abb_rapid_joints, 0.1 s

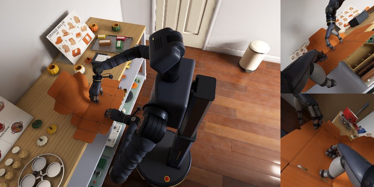R joints 59 31 -76 75 97 -59 -59, 544 -78 867, 1 0 -100, -1 100 0, 55, tips 16 10 125, 21 80 126, 4 81 125, -12 82 122, -28 84 109. L joints 25 34 -90 121 -44 -78 88, 388 31 861, 52 -10 -85, -83 16 -53, 80, tips 15 1 124, 21 -94 125, 4 -94 126, -12 -95 122, -27 -95 107. Torso joints 759. Base. Camera -7 539 1951, 20 -55 -81, -95 -30 -3
T_ROB_R: MoveAbsJ [59.5,30.8,-75.5,75.0,97.0,-58.8,-59.4], vmax, fine, tool0;
T_ROB_R: g_MoveTo 55.4;
T_ROB_R: Set_thumb [15.6,10.2,124.8];
T_ROB_R: Set_index [21.2,79.9,125.6];
T_ROB_R: Set_middle [3.8,81.2,125.3];
T_ROB_R: Set_ring [-12.4,82.1,121.8];
T_ROB_R: Set_little [-27.7,84.4,109.3];
T_ROB_L: MoveAbsJ [24.6,33.6,-89.7,121.1,-44.3,-77.7,87.7], vmax, fine, tool0;
T_ROB_L: g_MoveTo 79.7;
T_ROB_L: Set_thumb [15.3,0.6,124.4];
T_ROB_L: Set_index [20.9,-94.0,125.3];
T_ROB_L: Set_middle [4.4,-94.1,125.6];
T_ROB_L: Set_ring [-12.5,-94.9,121.7];
T_ROB_L: Set_little [-27.3,-94.6,107.2];
Set_torso [759.1];
Set_base [0.0,0.0,0.0];

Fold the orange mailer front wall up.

T_ROB_R: MoveAbsJ [58.7,30.2,-75.7,73.5,97.1,-58.4,-60.6], vmax, fine, tool0;
T_ROB_R: g_MoveTo 54.2;
T_ROB_R: Set_thumb [14.6,14.1,124.7];
T_ROB_R: Set_index [20.4,82.6,126.0];
T_ROB_R: Set_middle [4.8,83.1,125.2];
T_ROB_R: Set_ring [-11.7,81.4,121.9];
T_ROB_R: Set_little [-28.6,84.2,108.9];
T_ROB_L: MoveAbsJ [25.0,33.6,-89.3,120.9,-43.5,-77.3,87.6], vmax, fine, tool0;
T_ROB_L: g_MoveTo 79.8;
T_ROB_L: Set_thumb [15.4,0.8,124.4];
T_ROB_L: Set_index [21.0,-94.2,125.5];
T_ROB_L: Set_ring [-12.4,-94.7,121.6];
T_ROB_L: Set_little [-27.3,-95.9,106.9];
Set_base [0.1,0.0,0.0];
